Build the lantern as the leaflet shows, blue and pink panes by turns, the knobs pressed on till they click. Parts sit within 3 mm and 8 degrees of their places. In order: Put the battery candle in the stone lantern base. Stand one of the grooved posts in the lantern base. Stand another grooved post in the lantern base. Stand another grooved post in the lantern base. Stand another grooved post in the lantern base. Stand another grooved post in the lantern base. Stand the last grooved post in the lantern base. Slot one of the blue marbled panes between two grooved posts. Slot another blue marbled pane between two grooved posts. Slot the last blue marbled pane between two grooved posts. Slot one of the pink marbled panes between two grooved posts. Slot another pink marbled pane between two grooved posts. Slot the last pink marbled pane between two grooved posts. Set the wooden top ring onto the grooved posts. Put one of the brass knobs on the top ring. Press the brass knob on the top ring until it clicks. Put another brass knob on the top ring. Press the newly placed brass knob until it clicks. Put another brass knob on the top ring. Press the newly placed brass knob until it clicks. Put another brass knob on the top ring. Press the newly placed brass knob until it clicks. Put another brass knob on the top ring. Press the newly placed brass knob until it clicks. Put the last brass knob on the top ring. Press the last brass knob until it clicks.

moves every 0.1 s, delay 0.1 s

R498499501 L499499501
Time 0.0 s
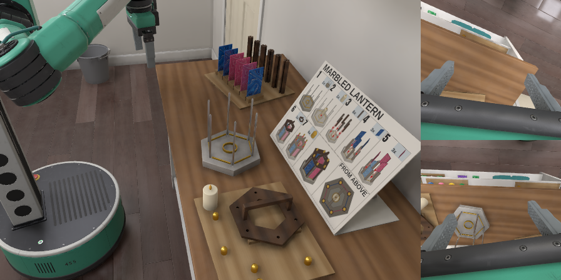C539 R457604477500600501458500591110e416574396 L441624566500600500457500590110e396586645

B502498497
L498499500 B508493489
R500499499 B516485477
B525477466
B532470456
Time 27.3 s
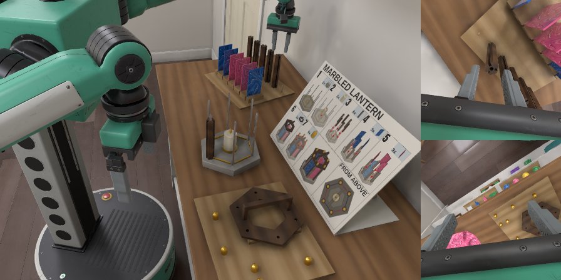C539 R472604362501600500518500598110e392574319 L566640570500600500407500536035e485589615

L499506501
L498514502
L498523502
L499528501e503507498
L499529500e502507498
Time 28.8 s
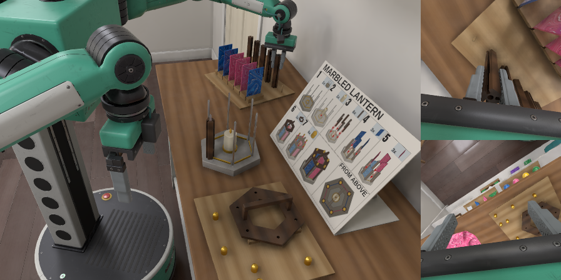C539 R472604362501600500518500598110e392574319 L566658570500600500407500536021e485594615

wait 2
L499490500
L499480500
L498467498
L496459492
L491460478
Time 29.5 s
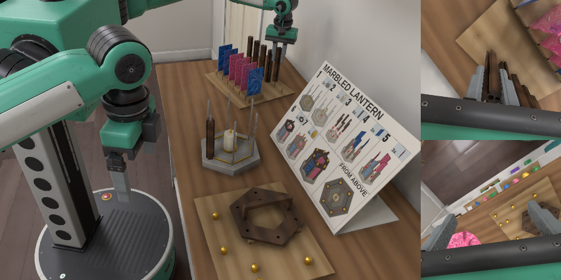C539 R472604362501600500518500598110e392574319 L566648570500600500407500536021e485591615

L485466465
L483470458
L482471457500501501500e511486488
L482470457
L482470458
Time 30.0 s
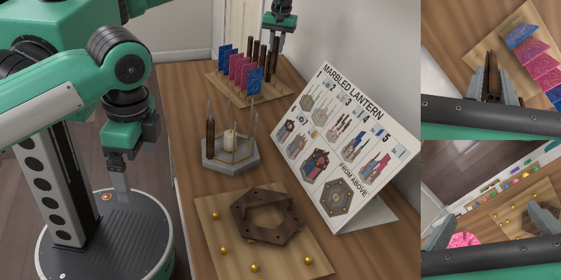C539 R472604362501600500518500598110e392574319 L558630548500600500407500537021e490584610

L482470457499501500500
L482472457
L482474456
L481476455500501500500
L481478454
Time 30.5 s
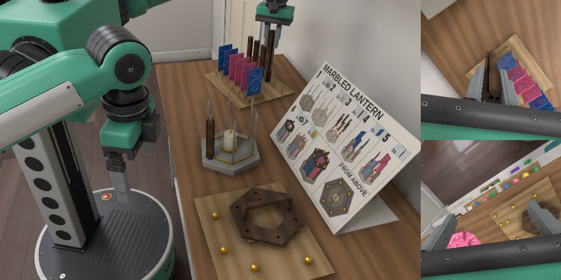C539 R472604362501600500518500598110e392574319 L549616525500600500408500539021e498578600

L480480453
L480484453e518486468
L480487452500501500500e517486467
L480490451e517488463
L479493451
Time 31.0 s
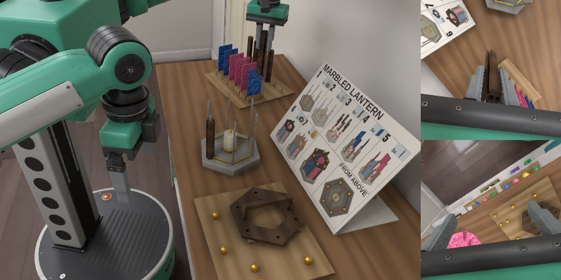C539 R472604362501600500517500598110e392574319 L540608501500600500408500540021e505572587

L479495451499501500500
L479497451
L479501451
L480504451
L480505452500501500500e508495457
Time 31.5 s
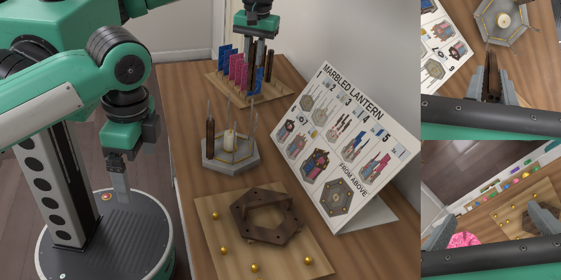C539 R472604362501600500518500598110e392574319 L529608472500600500409500540021e514568562

L479505452
L480504454
L482505458499501500500
L486503469
L490502481
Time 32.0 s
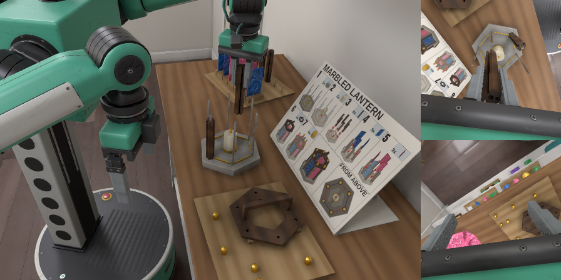C539 R472604362501600500517500598110e392574319 L520610450500600501409499542021e516567543

L495500491
hold
hold
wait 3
L499499503
hold
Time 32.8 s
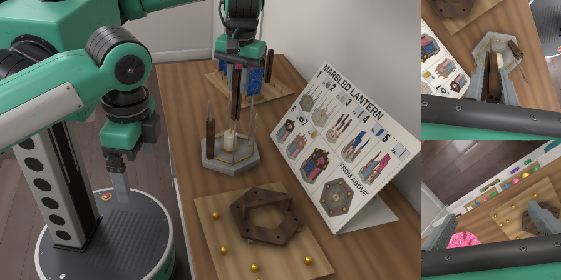C539 R472604362501600500518499598110e392574319 L519611446500600500409500542021e516567538

hold
hold
L499504501
L499509500
L499513501
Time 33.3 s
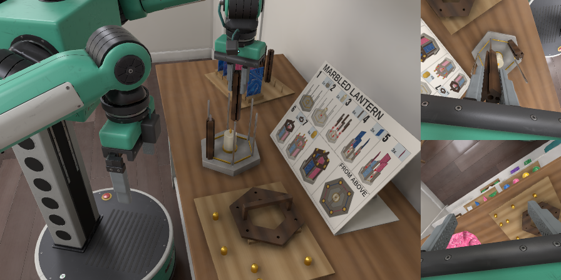C539 R472604362501600500518499598110e392574319 L519612446500600500409500542021e516567538

L499516501
L499524501
L499532501
L499540501
L499545501
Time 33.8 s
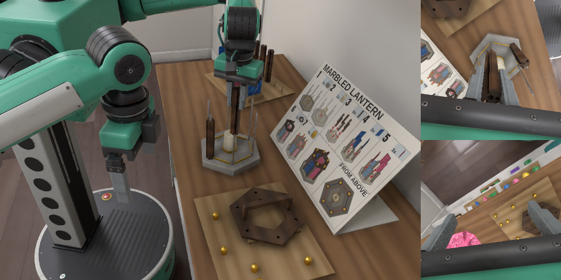C539 R472604362501600500518499598110e392574319 L519625446500600500409500542021e517573539

L498548501
L498546501
L498539501
L498530501
L498520501
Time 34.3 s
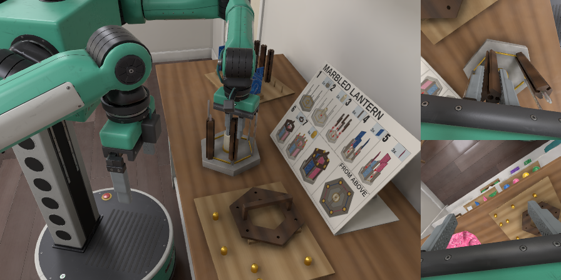C539 R472604362501600500517500598110e392574319 L519649446500600501409500542021e518586538

L499512501499500500510
L499505501500500500509
hold
hold
hold
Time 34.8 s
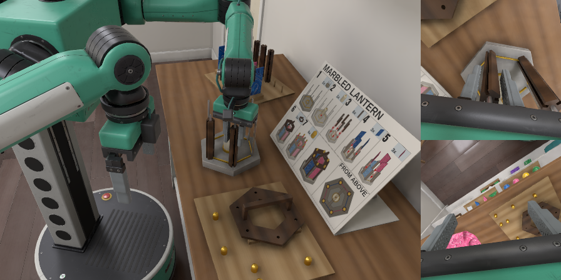C539 R472604362501600500518500598110e392574319 L519654446500600500409500542030e518590538

hold
L499499501
L499497501
L499490501
L499480501e500488501
Re501499500 L499466501e499480500
L500455501e498474500
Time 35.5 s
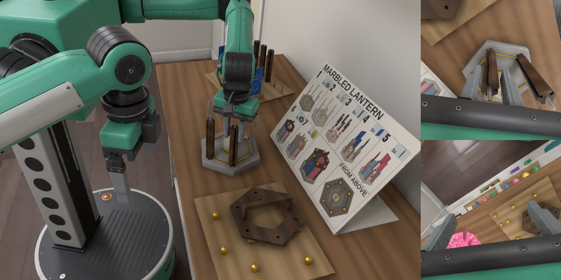C539 R472604362501600500518500598110e392573319 L519645446500600500409500542030e518584538

L500450503500499500500
L502448507500498500505
L507465525500496500500
L512483543500494500500
L516494553500493501500
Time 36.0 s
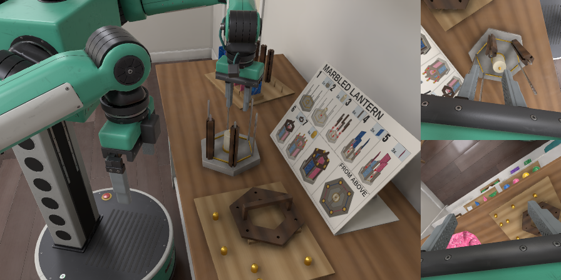C539 R471604361501600501517499598110e392574319 L521626453501600500408500538035e517574543

L516495554500492501500
L516495554500492500500
L515495553500493500500
L515496553500493500500
L516497554501493500500e485501542
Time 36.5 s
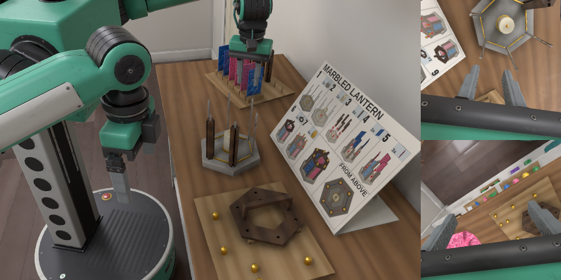C539 R472604362501600501518499598110e392574319 L529624481500600499403500525035e513575569

L517499554501493500500e483500541
L516500553500493500500
L515501553500492500500
L516502554501492500500
L516504553501493500500
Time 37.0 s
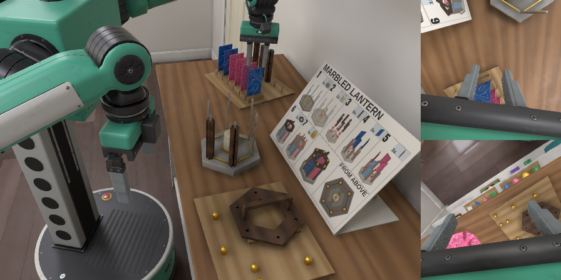C539 R472604362501600500518499598110e392574319 L538624509500600500401500512035e503577592

L516506552500493500500
L515507553500493500500
L515508553500493500500e478504526
L515510552501492499500
L516511551501492499500
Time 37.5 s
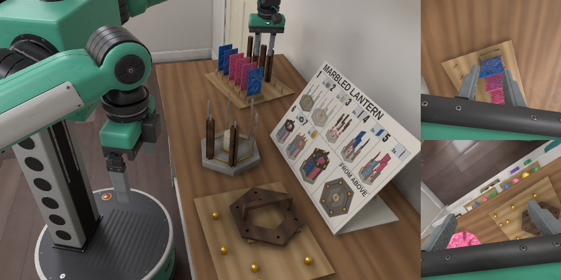C539 R472604362501600500517500598110e392574319 L547628539500600500400500497035e489581611

L516512551500493500500
L515513551500493500500
L515513552500493500500
L514513551501493500500
L514512548501493499500
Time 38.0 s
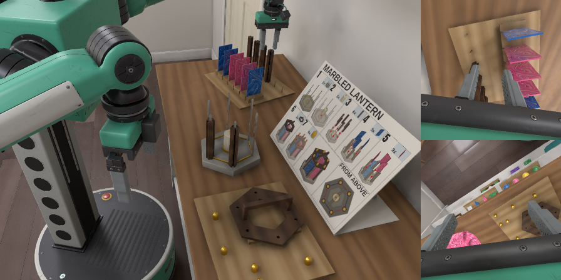C539 R472604362501600500518500598110e392574319 L555636566499600500401499484035e480586619

L513511543500494499500e491502507
L510508533500495500500
L506505522
L502503511501498500500
hold
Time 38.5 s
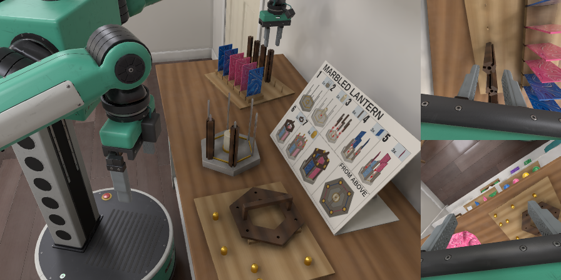C539 R472604362501600500518500598110e392574319 L560640582499600500403499476035e477587622

L499498500500500499500
hold
hold
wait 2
L499499499
L499499498
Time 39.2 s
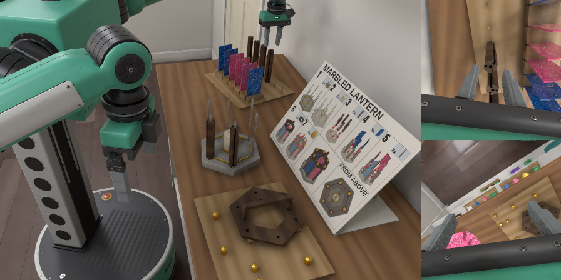C539 R472604362501600500518500598110e392574319 L560640582500600500403500476035e476587622

hold
hold
hold
L499506500
L499514500
L499524501
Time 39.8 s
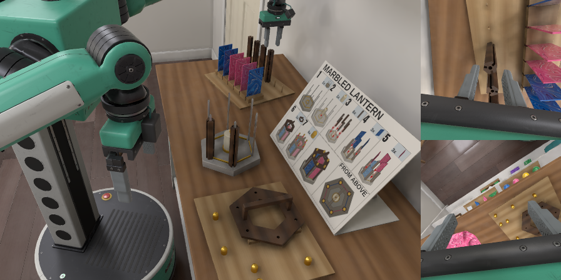C539 R472604362501600500518500598110e392574319 L560642581500600500403500476035e477588622

L499530501
L499530501
L499525500
L499517500
L499510500
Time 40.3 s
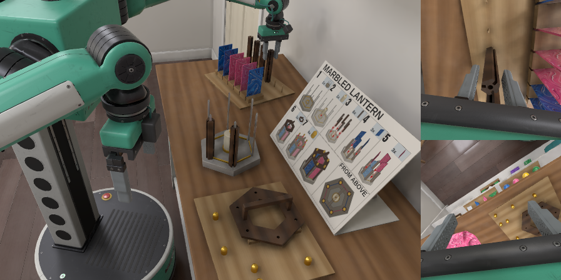C539 R472604362501600500518500598110e392574319 L560655581500600500403500476035e477591622

L499504500
hold
L500499500
L499499500500500500464
L499499500
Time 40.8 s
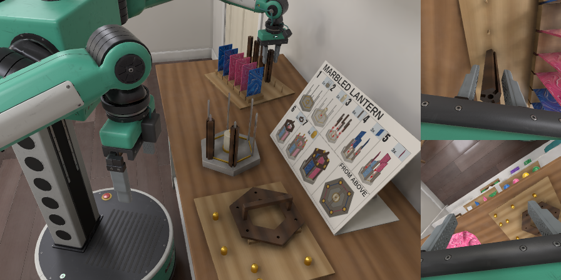C539 R472604362501600500518500598110e392574319 L560658581500600500403500476034e477592621

hold
hold
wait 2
L499490500
L499480500
Re501498501 L499467497500499500500e502488499
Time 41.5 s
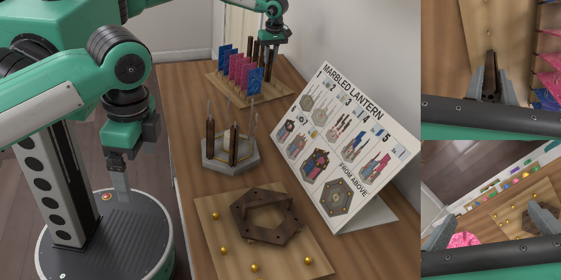C539 R472604362501600500518500598110e392574319 L561656581500600500403500476021e477591622

L499459492500498500500
L498458477500497500500
L497464462500496500500
L498469455501496500500
L498469454500496500500
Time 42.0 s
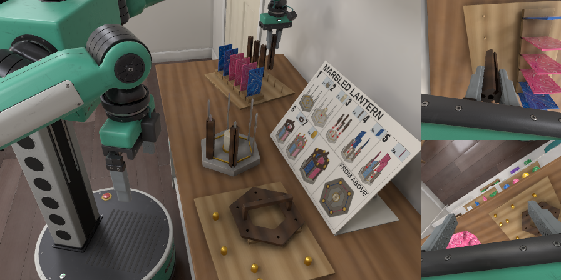C539 R472604362501600500518500598110e392573319 L560637570500600500404500471021e482585617

L497469455500495500500
L496470455500495500500
L495471454500496500500e521485477
L493474453500495500500e520484476
L491476452499495500500
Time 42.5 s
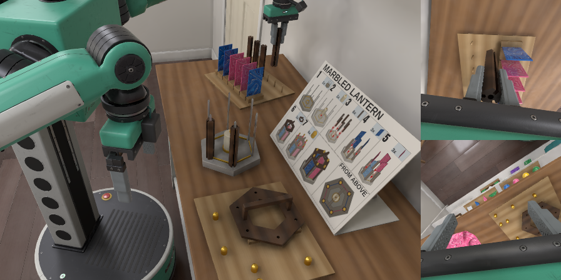C539 R472604362501600500517500598110e392573319 L559623548500600501407500464021e490580609

L489479452499495500500
L487481451500495500500
L485484451500495500500
L483487450500496500500
L481490451499496500500e516487469
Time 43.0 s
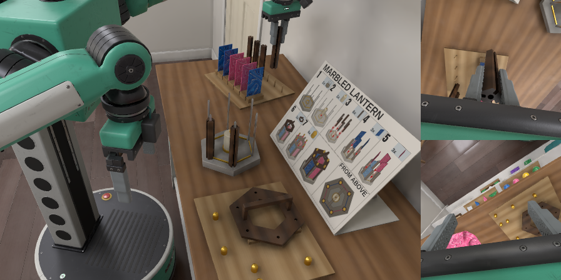C539 R472604362501600500518500598110e392573319 L554612522500600501411500455021e500573596

L479493451499495500500e515489469
L477495452499495500500e514492469
L475499452500495500500
L474501453500496500500
L475502455500496500500
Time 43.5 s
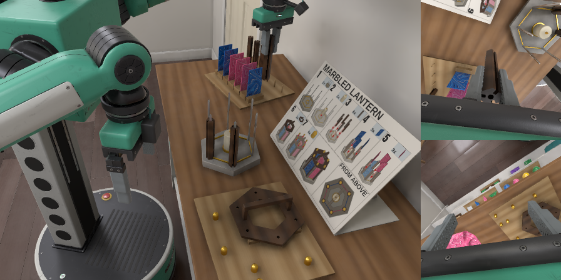C539 R472604362501600500518500598110e392573319 L542609493500600501415500447021e509568576

L477502460499496500500
L482501470499497500500
L488500481
L494500492
hold
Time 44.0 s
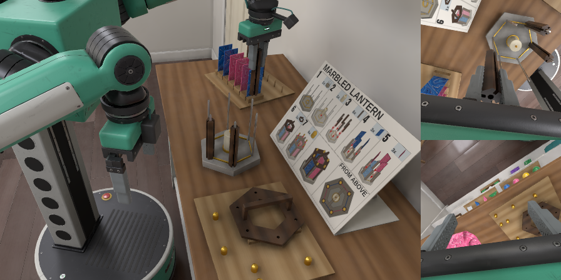C539 R472604362501600500518499598110e392573319 L533610476500600501418500443021e512567566

hold
L499499501500499500500
hold
hold
hold
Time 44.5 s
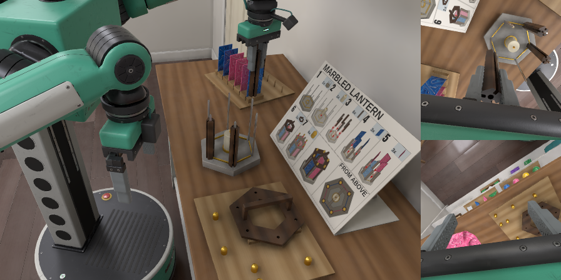C539 R472604362501600500517500598110e392573319 L533611475500600500418500442021e512567565

hold
L499499503
L499499503
L499499503
hold
hold
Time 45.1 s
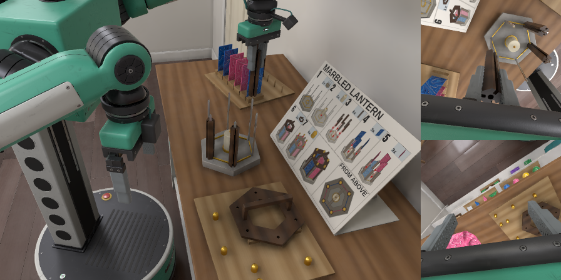C539 R472604362501600500518500598110e392573319 L533611476500600500418500442021e512567566

hold
L499504500
L500510500
L500513500
L500515501
L499523502
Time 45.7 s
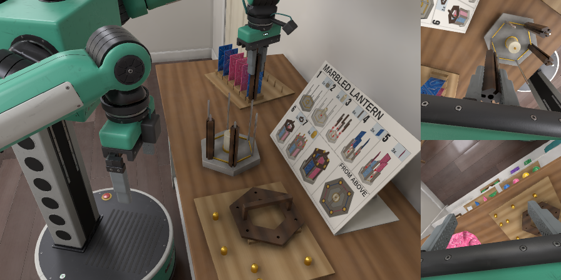C539 R472604362501600500518499598110e392573319 L533615476500600500418500442021e513569566

L498532502e503514500
L499541502e503518501
L500545502e503520501
L499549502
L499547502500500500500
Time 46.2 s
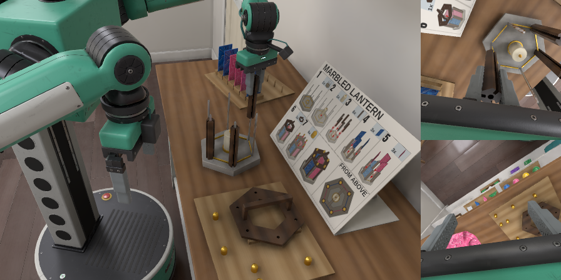C539 R472604362501600500518499598110e392573319 L533635476500600500418500442021e514579567

L499540502
L499531501
L499520501
L499512502500500500510
L499505502500500500509
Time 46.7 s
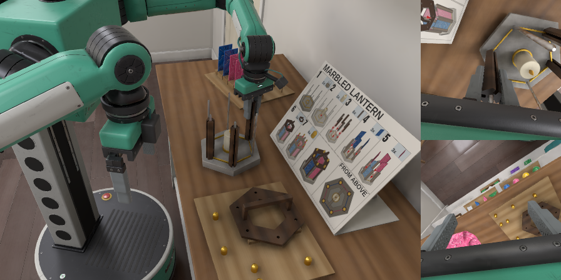C539 R472604362501600500518500598110e392573319 L533653476500600500418500442021e515587566

hold
hold
hold
hold
hold
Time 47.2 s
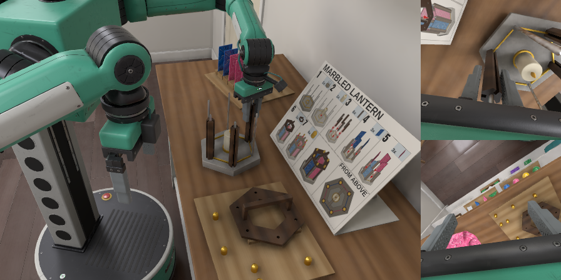C539 R472604362501600500518500598110e392573319 L533654476500600500418500442030e515587566

hold
hold
hold
L500499500
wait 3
L499490501
